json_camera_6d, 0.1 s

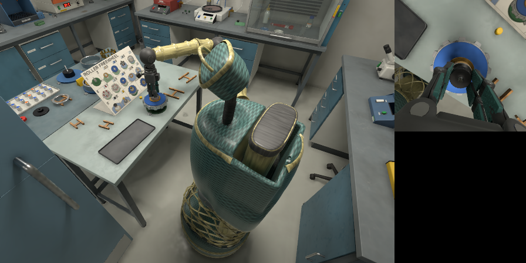R -274 -249 1186, -2 68 74, 10 -73 68, 40. Base. Camera 837, 2 -68 -74
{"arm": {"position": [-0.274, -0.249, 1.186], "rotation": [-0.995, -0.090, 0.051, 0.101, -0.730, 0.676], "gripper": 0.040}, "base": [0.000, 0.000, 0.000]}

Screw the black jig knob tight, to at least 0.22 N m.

{"arm": {"position": [-0.274, -0.250, 1.187], "rotation": [-0.854, -0.397, 0.336, 0.520, -0.621, 0.586], "gripper": 0.028}, "base": [0.000, 0.000, 0.000]}
